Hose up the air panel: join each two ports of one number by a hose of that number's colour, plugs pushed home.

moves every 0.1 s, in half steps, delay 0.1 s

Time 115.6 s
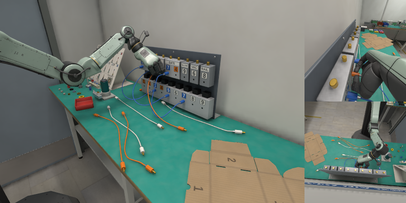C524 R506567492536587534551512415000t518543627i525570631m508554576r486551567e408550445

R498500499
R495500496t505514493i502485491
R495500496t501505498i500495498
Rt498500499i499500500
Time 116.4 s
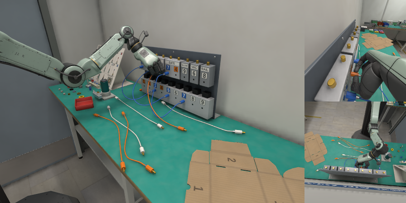C524 R505567491536587534551512415002t519541628i526571632m508554576r486551567e407551444

Rt501493500i499507499m500499504r500499503
Rt502494501i498507500m500499507r500499506
Rt502498501i499504500m500500507r500499506
R498498499t502500501i499501500m500500507r500499507
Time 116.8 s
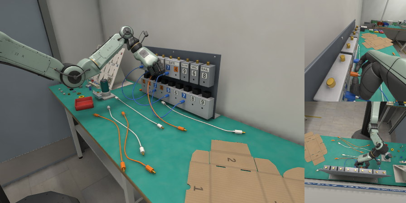C524 R505567491536587534551512415010t521535628i524577631m508553581r486550571e407551444

R493486491i499500500m500500507r500499506
R482474480498498499500m500499506r500499505
R462472464492490499500r500499503
R445476454484484498500i500499500
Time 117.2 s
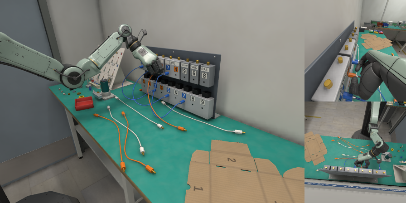C524 R503564489536587534552512415010t522536629i523577631m508553588r486549578e406553443

R439488452477478498500
R445498458477476500500r500500501
R469502475483486500500
hold
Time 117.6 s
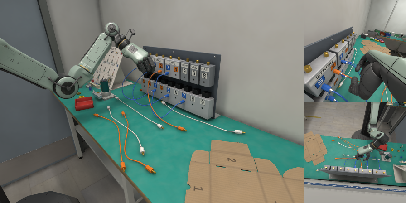C524 R490561478533591526565498424009t522536629i523577631m508552589r486549580e398563438

hold
hold
hold
Rt501497505i499505507
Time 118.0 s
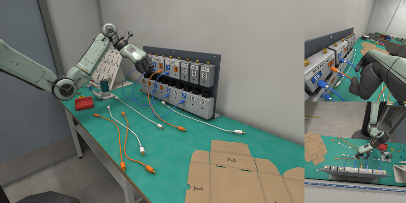C524 R490561478532591524565497424009t522536629i523577631m508552589r486549580e398563438

Rt500484516i496520517
Rt501466520i496537518
Rt498460514i498538511
Rt498469504i500528501
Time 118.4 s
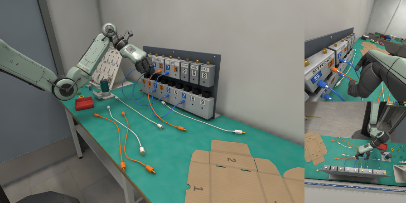C524 R490561478532591524565497424035t523521644i520597647m508552589r486549580e398563438

Rt497482498
hold
Rt499496499
hold
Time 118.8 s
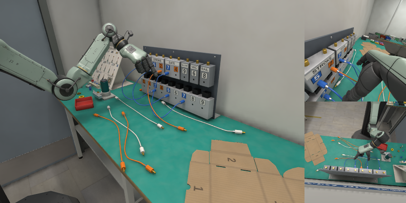C524 R490561478532591524565497424080t520488647i520623649m508552589r486549580e398563438

hold
R475502482490488498500t500507502i500498501
R452502463477476498500t500511502i500494501
R444500456473474498500t500513501i500491501
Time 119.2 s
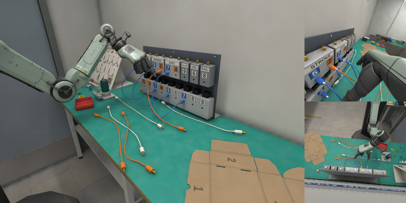C524 R486562475531593521570492429078t520490648i520622650m508552589r486549580e396565437

R443500458473474498500t500512500i500490500
R445504458473474498500t500509500i500490500
R450506456473474498500t500509500i500490500
R462510447473474498500t500510500i500490500
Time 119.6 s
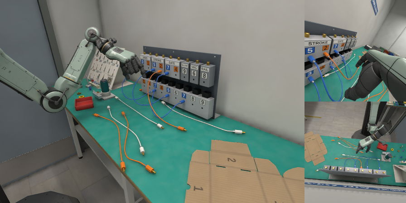C524 R473562463530595506584477450055t520506649i520607650m508552589r486549580e384576428

R477518442475474499500t500510500i500490500
R496526441475474499500t500510500i500490500
R515532444473474498500t500509500i500490500
R526534448473476498500t500509500i500489500
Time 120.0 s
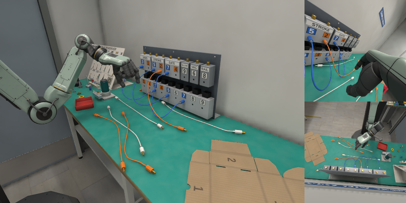C524 R471567450531595493591468474037t520518649i520594650m508552589r486549580e377582417

R531536450473476498500t500509500i500489500
R535536451475474499500t500510500i501488500
R537536452475474497500t500510500i500494500
R537536452474474497500t500500499i500497499
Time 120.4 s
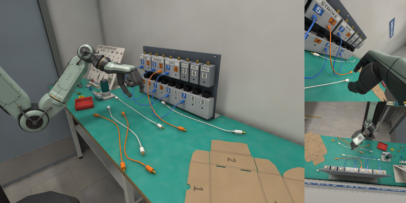C524 R478574440534592482594465496021t519527649i520582650m508552589r486549580e375585411

R535536453474474497500t500508498i501489498m500500499r500500498
R535536453475474497500t500501500i500498500m500500501r501500500
R537536452475474497500t500503500i500498500m499500500
R535538451474474497500t501513497i502489497m500500498r500500498
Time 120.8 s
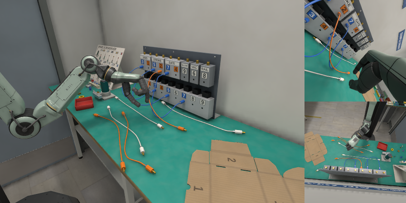C524 R486582429540587471591465522012t520533648i521576650m508552589r487549579e371587403

R535536451474474497500t500501500i500502500m500501500r499500500
R538536455475474497500i499504501m500500501
R541536458475474497500r500500502
R549538467474474497500
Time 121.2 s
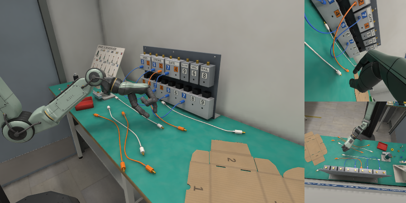C524 R496590417549579462583472549012t519534648i521578650m508552590r486549579e370588398

R554536480474472497500
R558530498473472498500
R560524516475474499500
R555518529477476498500
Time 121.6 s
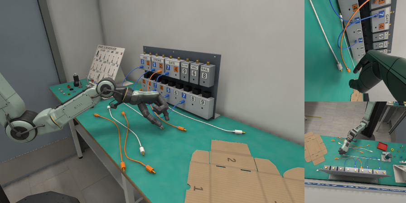C524 R507596415557571458572482567013t519534648i520579650m508552590r487549580e374586397

R549514535479478499500
R539508534485484499500
R530504528493490497500
R516502514498496499500
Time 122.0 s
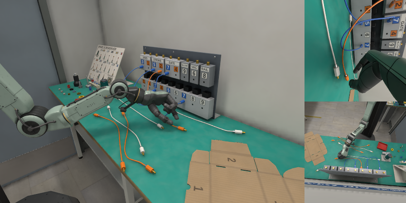C524 R519599422564564457561491579013t519534648i520579650m508552590r487549580e385583400

hold
R500500500
hold
R500502500t500502500i500498500
R509510493t500505500i501495500
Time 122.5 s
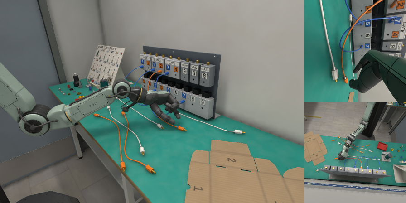C524 R519599423564564458561491579013t519534648i520579650m508552590r487549580e386582401

R516522485i501494500
R519530484t500504500
R518534485t500501500i500497499m500500499
R512528490t501505499i501493498m500500498r500500498
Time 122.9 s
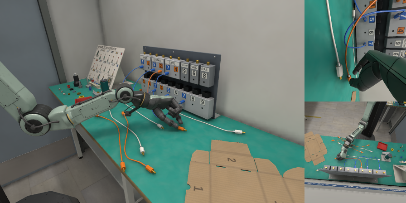C524 R523604420564564458561491579005t520539648i521573650m508552590r487549580e387582400

R506518496t500501500i499500500m500500499r500499500
R500508500t500503499i500498499r500500499
Rt501506498i501494498m500500497r500500497
R500504500t502510497i502489496m500500496
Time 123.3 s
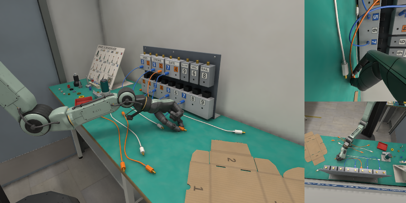C524 R524607419564564458561491579002t519540648i521571649m508552589r487548579e388581400

Ri502489497r500500496
Ri502489497m500500496r500500497
R500500500t503510498m500500496r500500497
R500486500t503510497i502489496r500500497
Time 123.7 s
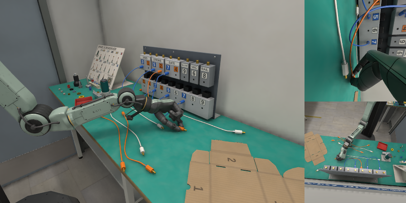C524 R524607419564564458561491579001t519541648i522569649m508553584r487549574e388581400

R493466495500498500500t503511497i502488496m500500496r500501497
R472450477498490499500t502512497r500501497
R448448457498482499500m500500496r500501497
R428462446499478502500
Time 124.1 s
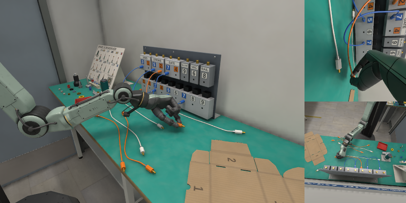C524 R520600416566564461557492582000t520541648i522569649m508553579r486550571e386582398

R415478447497476501500m500501497r500501498
R407488476498476499500
R407490510498476499500
R412490542497476501500r500501499
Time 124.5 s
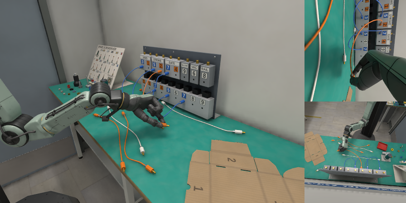C524 R501595409573563473541492591001t520541648i522569649m508554576r486551568e372587392

R421492564497474501500
R427494575497474501500
R428494578499474502500
R430492579499474502500
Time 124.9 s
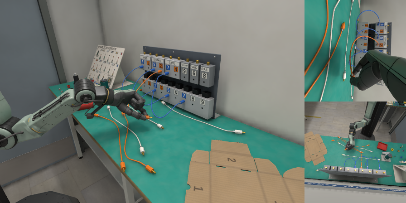C524 R484593424577563486523494597001t520541648i522569649m508554576r486551568e360590392

R432492579497474501500
R432494579499474502500
R433494582499474502500
R433492582499474502500
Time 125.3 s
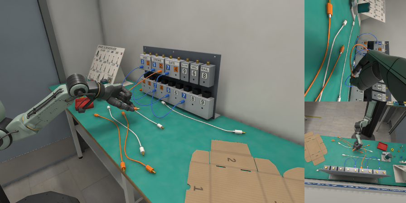C524 R469591441578563500504496600001t520541648i522569649m508554576r486551568e353590392

R432492579499474502500
R432492579499472502500
R435494583498472499500
R446496587498474499500
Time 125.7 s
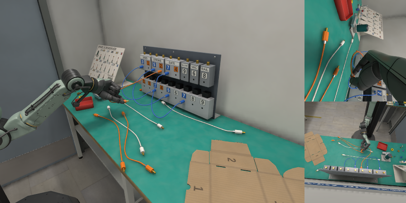C524 R453589462576563515482498598001t520541648i522569649m508554576r486551568e349590392

R463498593499474502500
R497502593499474502500
R532506591499472502500
R559510582499472502500
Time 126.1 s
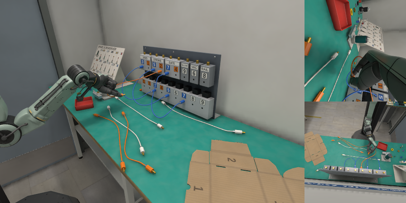C524 R450589480573563526467499594001t520541648i522569649m508554576r486551568e355590396

R576512571499474502500
R581512564499474502500
R581512562500474500500
R578512559500478500500
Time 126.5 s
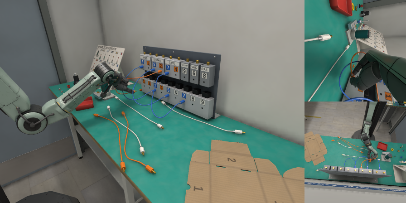C524 R468592498564564541446500584001t520541648i522569649m508554576r486551568e381583410

R573510555500482500500
R559506543500488500500
R540504530
R520502516500498500500
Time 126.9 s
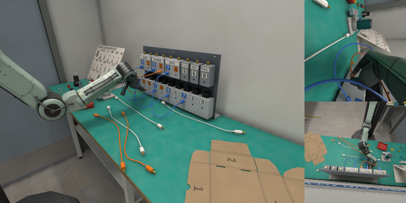C524 R481594508560565547439500579001t520541648i522569649m508554576r486551568e395574418

hold
hold
hold
hold
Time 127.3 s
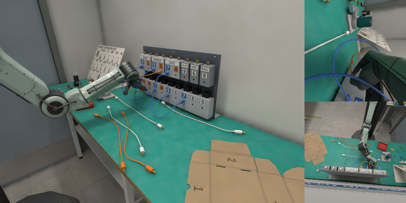C524 R481594508560565547439500579001t520541648i522569649m508554576r486551568e396574418

hold
hold
hold
hold
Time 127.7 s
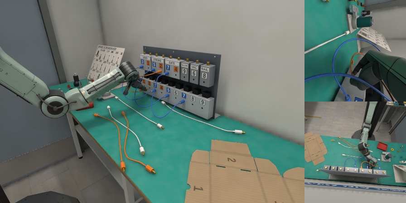C524 R481594508560565547439500579001t520541648i522569649m508554576r486551568e396574418

hold
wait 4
R506498502501500498500t501515495i502485495
R509496505501498498500t502522492i503478491
R508498507t502523492
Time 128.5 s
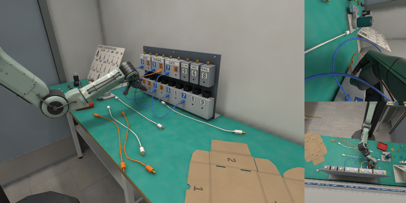C524 R482594509561564547438500579001t519542648i522569650m508554576r486551568e396573419

R507500505
R505500504t503522492
R505498504t503521493i504479492
R505498504t503520493i504480492
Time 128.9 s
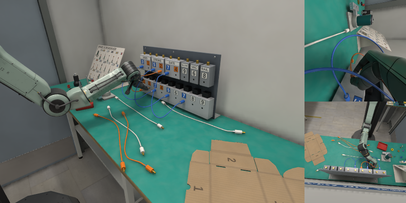C524 R483594510560564548438500578000t519542648i522568649m508554576r486551568e398572419

R505500504t503523491i504477490
R507500505t504532486i505469485
R509500505t505533486i506468485
R512500509
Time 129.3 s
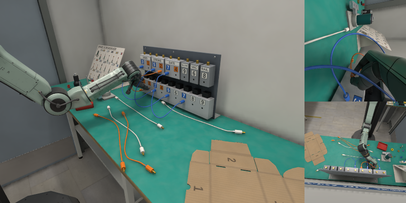C524 R484594510560564548438500578000t519542648i522568649m508554576r486551568e398571420

R515500510i506468484
R515500510t505534485i507468484
R517500513
R519502513
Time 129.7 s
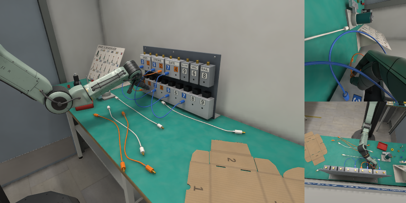C524 R485594511560565548438500578000t519542648i522568650m508554576r486551568e400570421

R520502514
R517502511
R519500511
hold
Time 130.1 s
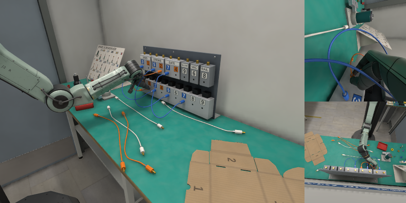C524 R486594512559565548438500578000t520543648i522568649m508554576r486551568e401569422

hold
R509500505
R502500501
R497500497
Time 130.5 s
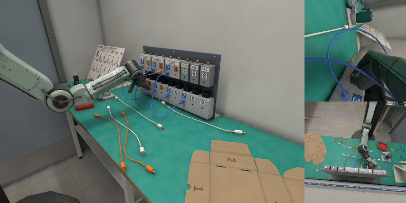C524 R486594512560565547438500578000t520543648i522568650m508554576r486551568e401569422

R495500496t503532486i506468484
Rt503524491i505477490m500500502r500499502
Rt501507497i501494497m500500505r500497507
R497500497t500495500i498507500m500497510r500499509
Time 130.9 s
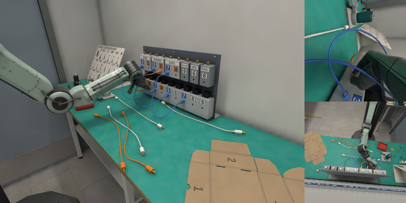C524 R486593512560564548438500579000t519543648i526568650m508554577r486551569e400570421

Rt500493501i495509500m500498510r500500508
Rt501492501i497508500m500500509r500499506
Rt501495501i498504500m500502504r500499504
Rt500499500m500501502r500499502
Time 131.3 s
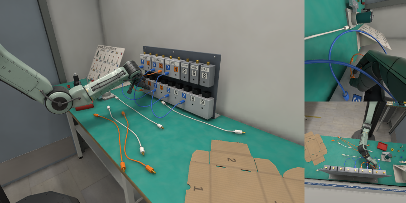C524 R485594511560564548438500578010t519536649i521577650m508552588r487549579e399571421

R498498499i500499500
R490486492
R478476483500502500500
R462472471500508500500
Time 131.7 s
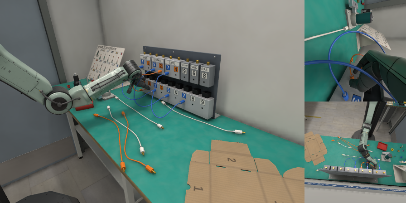C524 R484592510560564548438500579010t519536648i521577650m508553589r487548580e398572420

R447472459503514499500t500498500i499502500
R436478453503522499500t500497500
R435484452502528501500
R431488451502534501500i500501500
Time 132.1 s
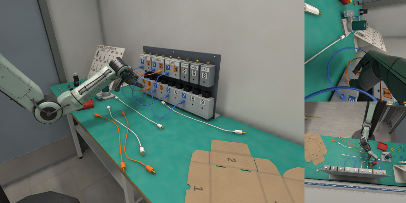C524 R474587502565563542447499585012t519534648i520578650m508553589r487548580e387579414

R427492449502536501500i500501500
R426492447503536499500
R426492447501536498500
R440496443500538500500
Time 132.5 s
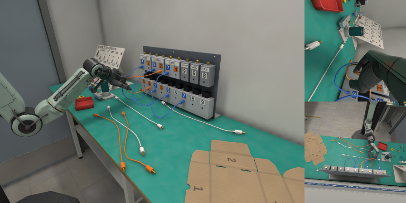C524 R457584489575563522474498596014t519533648i521579650m508553589r487548580e362589403

R463502439502538501500
R495508434503536499500
R528514429503536499500
R550516429502536501500
